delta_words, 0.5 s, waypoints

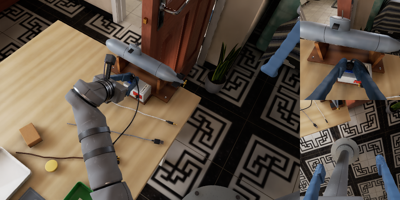R 317 382 375, 0 100 0, 66 0 75, 124. L -36 669 503, 44 58 69, 84 0 -54, 15. Camera 757, 4 85 53, 100 -4 0

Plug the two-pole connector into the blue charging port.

R left 1 tipaway 0 L up 3 tipnear 1 close 15
